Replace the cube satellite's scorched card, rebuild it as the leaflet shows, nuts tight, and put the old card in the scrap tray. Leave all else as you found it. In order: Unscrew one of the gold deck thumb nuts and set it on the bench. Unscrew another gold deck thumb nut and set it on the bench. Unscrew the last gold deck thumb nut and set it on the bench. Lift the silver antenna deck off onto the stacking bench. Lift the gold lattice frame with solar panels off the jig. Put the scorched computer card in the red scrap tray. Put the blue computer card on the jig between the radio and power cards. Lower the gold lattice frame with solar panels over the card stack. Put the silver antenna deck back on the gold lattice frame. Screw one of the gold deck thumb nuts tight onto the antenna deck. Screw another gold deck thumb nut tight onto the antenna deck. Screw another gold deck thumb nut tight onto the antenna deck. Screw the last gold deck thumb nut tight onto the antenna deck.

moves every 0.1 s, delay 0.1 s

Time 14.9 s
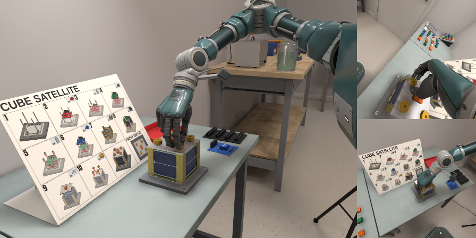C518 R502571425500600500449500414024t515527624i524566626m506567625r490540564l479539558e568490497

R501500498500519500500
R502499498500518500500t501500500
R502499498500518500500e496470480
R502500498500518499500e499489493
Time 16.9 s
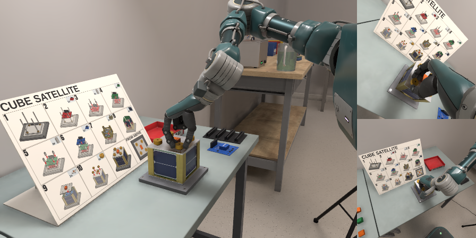C518 R502571424500600500409500542017t515531624i524563625m506564625r490540563l479539557e552491486

R501500499500484500500l501501498
R501499500500469500500r500500497l500500498
R501499500500456500500e537502527
R500499499500450500500r500501497l500500498
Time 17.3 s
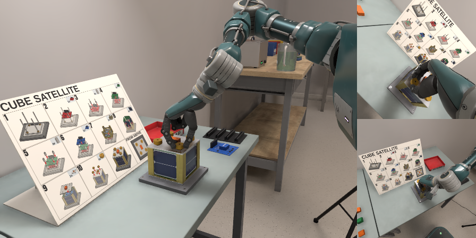C518 R502572424500600500401500514017t516531624i524563625m506564625r490540560l479540554e557492491

R500499499500454500500t500511497i499494498m500495499l500501498e528491514
R500499499499460501500t500513496i498493498m500495498r500501498e518484504
R500499499499465501500r500501498l500501499
R500499499500469501500m500495498l500501499e505488498
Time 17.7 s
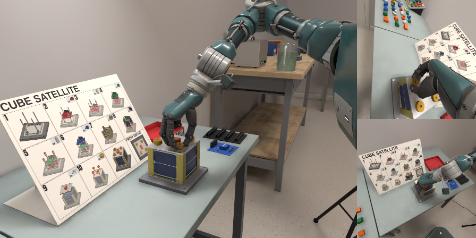C518 R502572425501600500411501454016t516531624i524562625m506563625r490541558l479540552e568489496

R499499499500472501500i499493498r500501499l500501499e502506503
R498499499500473501500e503523510
R499499499500473500500e502536513
R499499499500469500500t498513496r499501499e498547511
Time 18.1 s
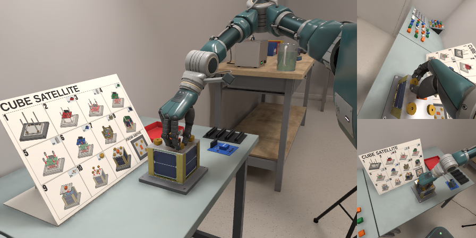C518 R502572425500600500435500424016t518531624i524562625m506563624r490542556l478541551e569489497

R499499499500463500500e493551507
R499500499500457500500
R499500499500451500500
R499500498500446500500
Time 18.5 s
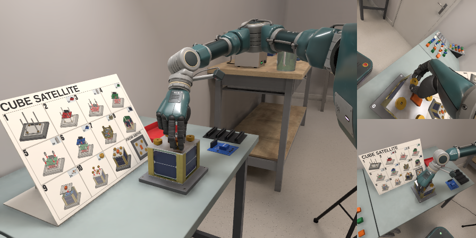C518 R502572425500600500483500401016t518531624i524562625m506563624r490543556l478542551e566506500

R499500498500443500500t496513496m500496499e462512475
R500500498501442500500
R500500498501442500500e460501466
R500500497501442500500e463495464
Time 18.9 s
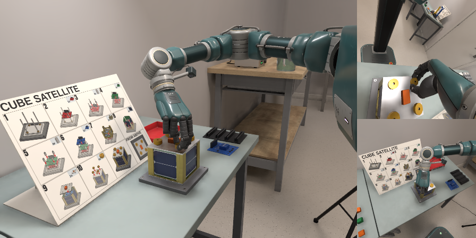C518 R502572425500600500557500418016t516532624i524563625m506563625r490543556l478542551e552512491

R500500497501443500500
R501500497501442500500e471494465
R501500497502442500500e475487466
R501500497502443500500e480482469
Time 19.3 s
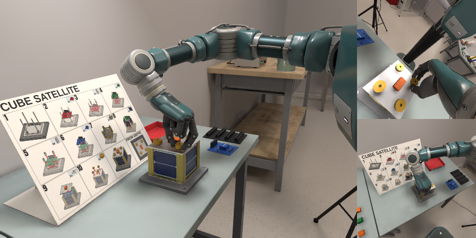C518 R502572425500600499599500484016t516532624i524563625m506563625r490543556l478542551e539510477

R501500497502450500500e486479474
R501500498501462500500t498509498i499494499m500497499e492481482
R501499498501490500500t499503499i500498499m500499499
R501499499501519500500t500499500i500500499m500501500e502499503
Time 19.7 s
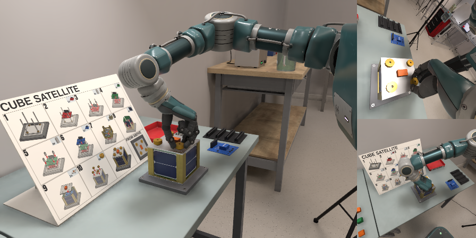C518 R502571425500600499590500543016t516532624i524563626m506563625r490543556l478542551e533502467

R501499499501541500500t500499500i500501500m500501500
R501498499500551500500t500498500i499502500m500502500e513504521
R501498499500555500500
R501497500500556500500m500501500e523502531
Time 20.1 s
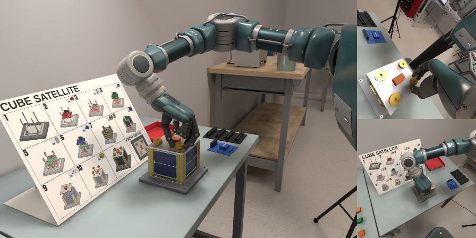C518 R502571424500600500599500488021t515529624i524566625m506565625r490543556l478542551e535502472

R501498500500556500500
R501498500500555500500e531500534
R501499500499555500500t500499500i500501500r500499502l500499501e535499534
R501499500499556500500r500498503l500499503e538494532
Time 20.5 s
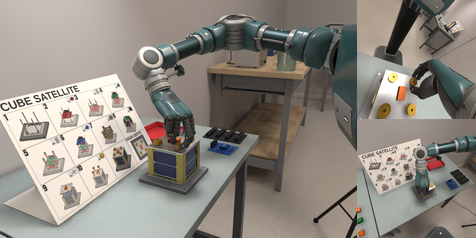C518 R502571425500600501562500422022t515529624i524566625m506566625r490543556l478541551e546503484

R501500500499556500500
R501499499500555500500t500499500r500498503l501499504e537487523
R502499498500552501500m500501500r501498503l501499504e532479515
R502499498500548501500r500500502l501499504
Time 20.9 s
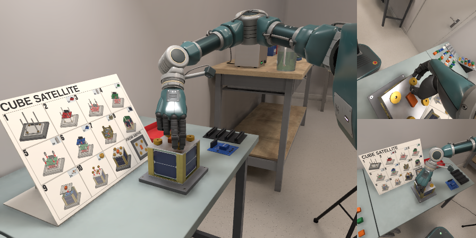C518 R502571425501600501490501401024t515528624i524567625m506566625r490540560l478540555e561499495

R502499498499539501500r500500502e517467499
R501499498499528501500r500500502l500500502
R501499498500521500500r500500502
R501500498500519500500r500500502
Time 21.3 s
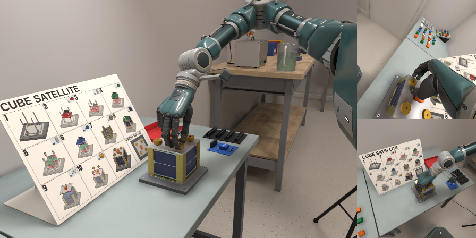C518 R502571425500600500443500418024t515527624i524567625m506567625r490539563l478539559e568486495

R502499498500518500500e496465479
R502499498500517500500r500500502e497474483
R503500498500518499500r500501501e500492495
R502501498500521499500r500501501e503514510
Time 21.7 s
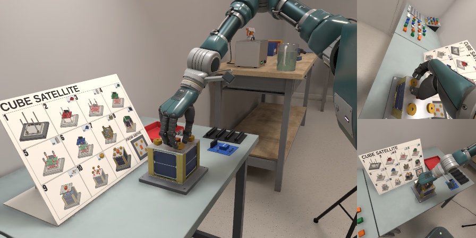C518 R502571425500600500425500434025t515527624i524567625m506567625r490539565l478539559e567473488

R501500499500523500500e504529519
R500500499500524500500e502534520
R500500499500524500500e499533515
R501500498501532500500e491534509
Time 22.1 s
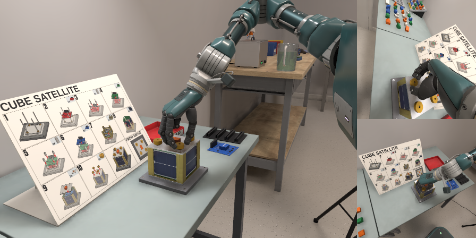C518 R502571425501600500408500461025t515527624i524567625m506567625r490540566l478539559e568482493

R501500498501544500500
R501500498500548500500
R500501498500543500500i500499500
R501502498501531500500t500504500i500495500m500496500
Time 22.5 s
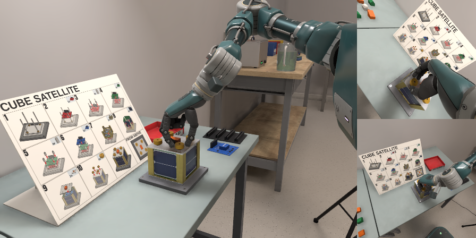C518 R502571424500600499402500517025t515527624i524567625m506567625r490540566l478539559e560491493

R501502499501520500500
R501502499501510500500t500504500i500495500m500496500
Rt500499500i499500500m500499500
Rt500505499i499498499m500498499r500500499
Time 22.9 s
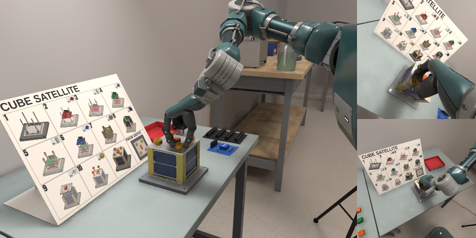C518 R502571424499600500409499542019t515530624i524562626m506564625r490540566l478539559e552492487

Rt501511497i499496498m500495498r500500497l501500497
Rt501513496i499494498m500494497
Rr500500497
Rt501512497i499493499m500493498r500500497l501501498
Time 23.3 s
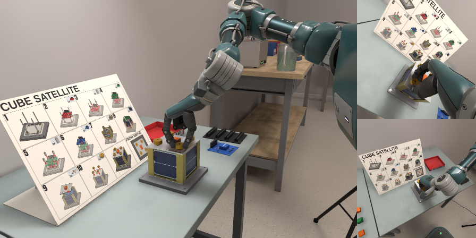C518 R502571424500600500409500541017t515531624i523562625m506564625r490540563l479539557e552492487

R501500499500491500500l501501498e509498508
R501500500500477500500i499493498r500500497l500500498
R501501500500462500500i499494498l500500498e533501526
R501501500500451500500r500501497l500500498
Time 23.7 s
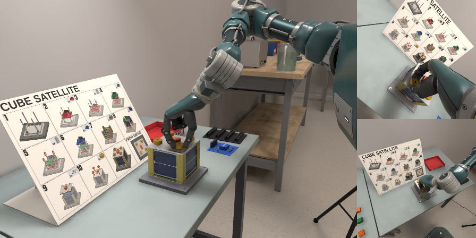C518 R502571424500600500403500522016t516531624i524561625m506563625r490540560l479540554e555492489

R501500500500451500500e534498520
R501500499500457500500t499512496l500501498e523489509
R501500499500463500500r499501499e513483501
R500500499500467500500
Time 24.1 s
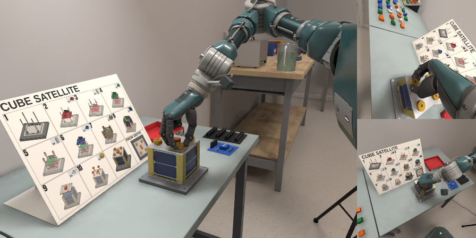C518 R502572425501600501408501460016t517531624i524562625m506563625r490541557l479541552e567490496

R499500500499471501500
R499500500500473501500r500501499l500501499e503513506
R499500500500474501500e504531513
R499500500500472500500e501544514
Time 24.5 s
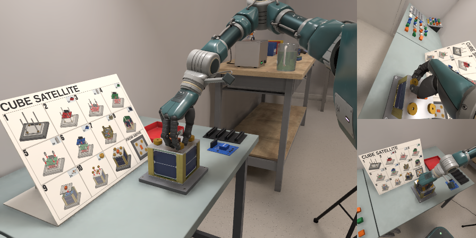C518 R502572425500600501432501427016t517531624i524561625m506563625r490542556l478542551e569487496

R499500499500466500500e496550510
R499500500500460500500t497513496m500495498r500501500e489548503
R499500500500453500500
R499500499501448500500
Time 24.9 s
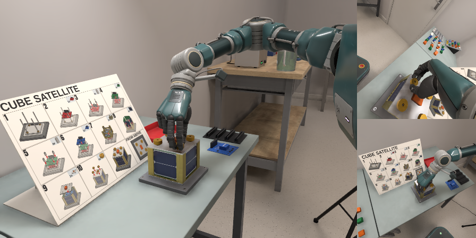C518 R502572425500600500474500403016t517531624i524562625m507563625r490543556l478542550e568505500

R499500499501444500500e462514477
R499500499500443500500
R499500498500442500500e460503468
R500500498501442500500t496512497
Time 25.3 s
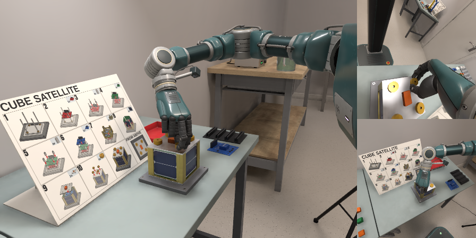C518 R502572425500600499549500413016t517531624i524562625m507563625r490543556l478542550e554511492

R500500498502442500500e464493463
R500500498502443500500
R500500497502443500500e473491465
R501501497501442500500e478483467
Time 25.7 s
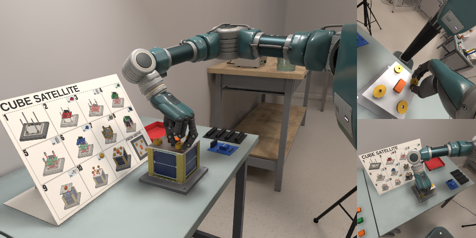C518 R502571425500600499596500473016t516532624i524562625m507564625r490543556l478542550e540510479

R501500497501446500500e483481472
R501500497501453500500e489479478
R501500498501475500500t498506498i500497499m500497499
R501500498501505500500t501500500i500499500m500499500e499495497
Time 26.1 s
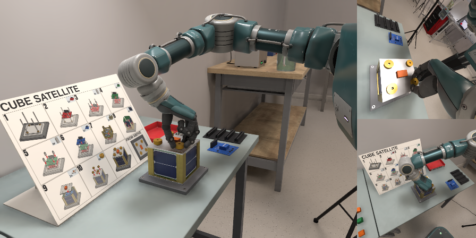C518 R502571425500600499591500541016t516532624i524562625m507564625r490543556l478542550e533503468

R501499498501532500500t500499500i500501500m500501500
R501499499501547500500t500499500i499502500m500502500e509505516
R501498499500553500500t499498500i499502500m500502500
R500497500500555500500t500498500e520501528
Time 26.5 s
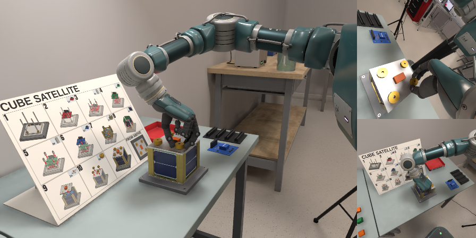C518 R502571424500600500600500497021t516529624i524565626m507566625r490543556l478542550e535502471

R500498500500556500500
R501498500500556500500e530499534
R501499500499556500500
R501499500499556500500i500501500r500499501l500499501e538496534
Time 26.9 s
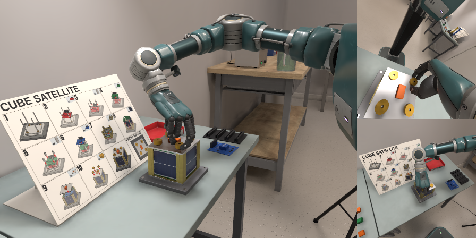C518 R502571424500600500569500428023t516528624i524566626m507567625r490543556l478542550e544503482

R501500500499555500500r500500503l501497503
R501499499500555500500t499499500r500499504l500499504e539487526
R502499499500553501500l500499503
R502499499500550501500r500497504e530475512
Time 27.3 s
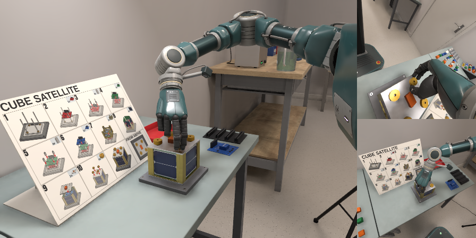C518 R502571425501600500499500400024t515528624i524567626m507567625r490542560l478540554e559500494

R502499499499545501500r500498504l500500503
R501499498499534501500r500498503e512468496
R501499497500524500500r500500502l500501503
R501500498500519500500r500500502l501500502
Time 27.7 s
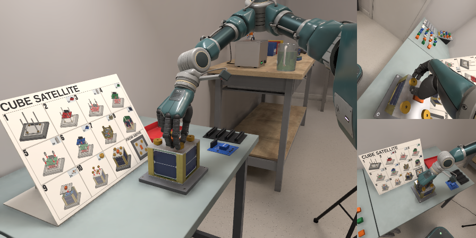C518 R502571425500600500446500416025t515527624i524567626m507567625r490539564l478540557e568488496

R501499499500518500500r500501502l501499502
R502499499500518500500e496468480
R502499498500518499500e497481487
R503501497500519499500e501503502
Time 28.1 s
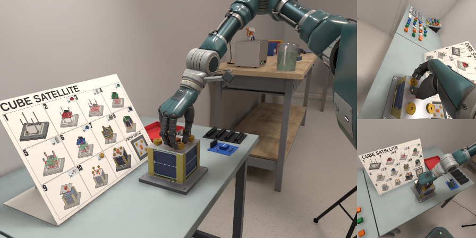C518 R502571425500600500427500432025t515527624i524567626m507567625r490540566l479539559e567475489

R502501499500522500500e505523516
R501500499500523500500e504533520
R500499499500524500500e501534517
R500500498501527500500e495534512
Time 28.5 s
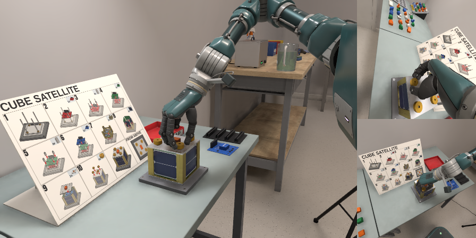C518 R502571425501600500410500457025t515527624i524567626m507567625r490540566l479539559e568480493

R500500499501538500500e484530502
R500501499500547500500
R501501498500546500500
R501502497501538500500t500504500i500494500m500496500
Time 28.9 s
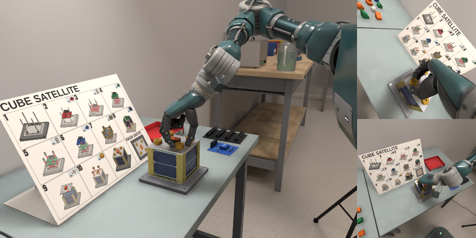C518 R502571425500600499401500510025t515527624i524567626m507567625r490540566l479539559e562492494

R501502498501526500500t500505500i500493500m500495500e477499482
R501502499501515500500t500505500m500495500
Rt500502499i500498499m499498499
Rt501507498i499496498m499496498r500500499l500500499
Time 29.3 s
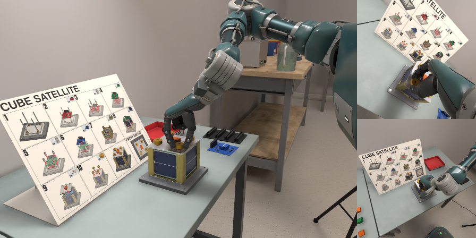C518 R502571424499600500409500541018t515530625i524562626m507564626r490540566l479539559e552492487

Rt501512497i499493498m499493497r500500497l500500497
Rt501513496i499493498l501500497
Rt501514496i499492498m500492497r500500497
R501500499500490500500t501513496r500500497l501501498
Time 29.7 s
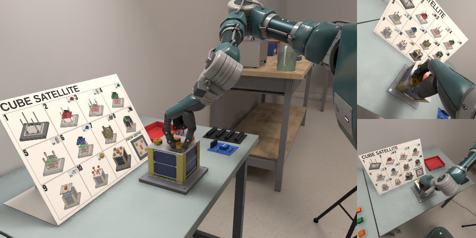C518 R502572424500600500409500541016t515531624i524561626m506564625r490540563l479539557e552492487

R501500500500477500500r500500497l500500498
R501500500500462500500r500500497l500500498e532501524
R501500500500451500500r500500497l500500498
R501500499500451500500e534495520
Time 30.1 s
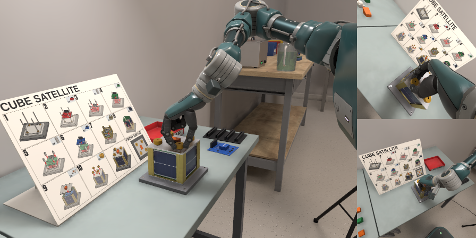C518 R502572425500600500400500506016t516531624i525561626m506563625r490540560l479540554e559492492

R501500500499458501500i498492497r500501498l500501498e524487509
R500500499500463501500
R500500499500466500500
R499500500500470500500t499513496r499501499l500501499e503496500
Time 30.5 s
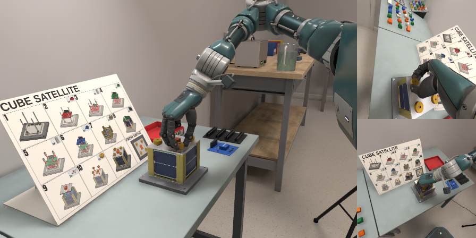C518 R502572425500600501414501449016t516531624i524561625m506563625r491541557l479541552e568488496

R499499500500473501500e504516508
R499499500500474501500e503534513
R499500500500472500500r500502499e501541513
R499500500500466500500e496548509
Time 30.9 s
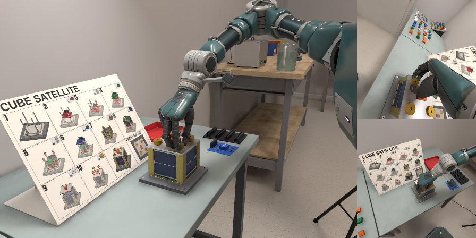C518 R502572425500600501439501421016t516531624i524561625m506563625r490542557l478542551e569491498

R499499500500460500500e491547504
R499500500500454500500
R499500499500448500500
R499500499500444500500e462513477
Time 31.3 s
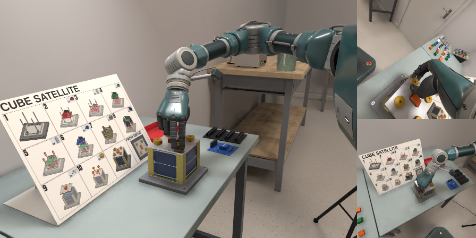C518 R502572425500600501492501400016t516531624i524561625m506563625r490543556l478542551e565508499

R499500499500443500500t497513496
R499499498500443500500e460503468
R499500498501443500500e460500464
R499499498501442500500e464492463
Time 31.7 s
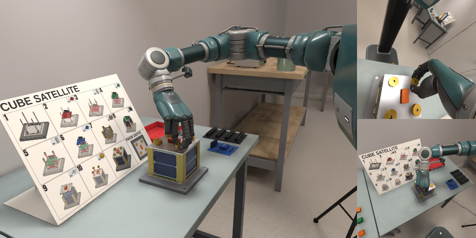C518 R502572425500600499565500424016t516531624i524561625m506563625r490543556l478542551e550512489

R500500498501442500500
R500500497501442500500e473494466
R500500497502443500500e478483467
R501500497502447500500e483478471
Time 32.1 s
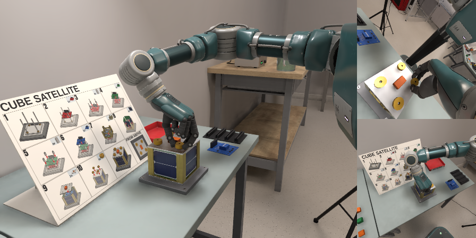C518 R502572425500600499600500494016t516531624i524561625m506563625r490543556l478542551e538510476

R501499497501454500500e489477477
Rt499507498i499496499m500496499
R501499498501505500500t500501500i500499500m500500501
R501499498501531500500t500499500i500501500m500501500e504504508
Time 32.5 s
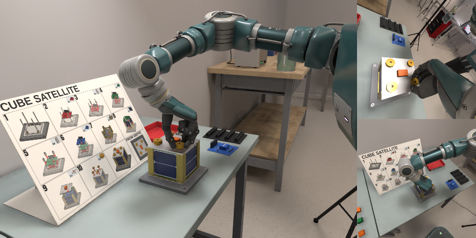C518 R502571425500600499591500541017t516531624i524562626m506564626r490543556l478542551e533501467

R500498498500547500500t500499500i500502500m500501500e510502516
R500497499500554500500t500498500i500502500m500502499
R500497500500556500500e520504529
R501498500500556500500i499500499
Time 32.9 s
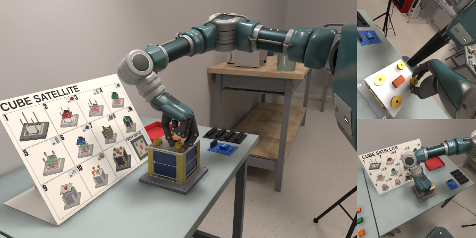C518 R502571424500600500598500478022t515529624i525565626m506566625r490543556l478542551e536502473

R501499500500555500500e530499534
R501500499499555500500
R500499499499555501500e537495533
R501499499499556501500
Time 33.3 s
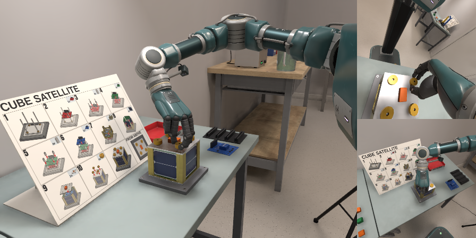C518 R502571425501600500554500416023t515528624i524565625m506567625r490543556l478542551e548502486

R501499500500556501500e539488526
R502500500499553500500
R501499499499549501500e529476511
R501499498499544501500
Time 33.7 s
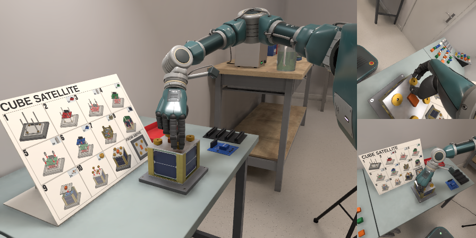C518 R502571425501600500481500402023t515528624i524565625m506567625r490543556l478542551e563498496

R501499498500534501500
R502499498500525500500e504469490
R501500498500519500500
R501500498500518500500
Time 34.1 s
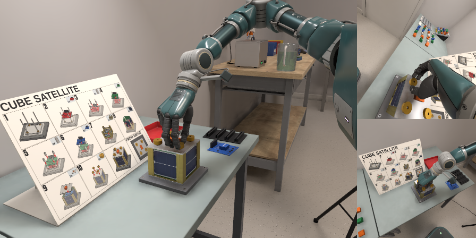C518 R502571425500600500440500420023t515528624i524565625m506567625r490543556l478542551e568485495

R501500499500518500500e495468480
R502499498500518499500i500501500e498481488
R503500497500520499500e502503503
R502501498500522500500e505523517
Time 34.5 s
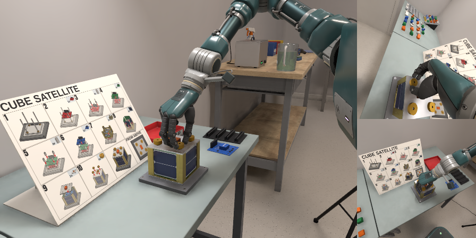C518 R502571425501600500423501437023t515527624i524566625m506567625r490543556l478542551e567473488

R501500499500523500500e504533521
R500499500500523500500i500501500r500498503l500499504e501534517
R500500499500527500500r500497504l500499503e496534512
R500500498501538500500t500499500r500499505l501498506e484529502
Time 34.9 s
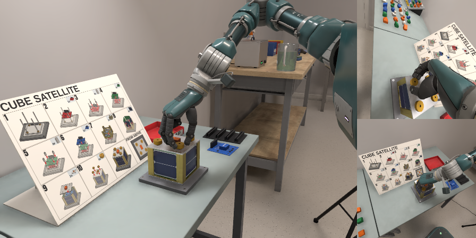C518 R502571425500600500406500465024t515528624i524567625m506567625r490542558l478541553e568484494

R501501498500547500500r500499503l501499504
R501501498500547500500l500500503
R500501498501538500500t500504500i500497500m500496500r500499505l500500503
R501502498501525500500t500505500i500496500m500495500r500500504
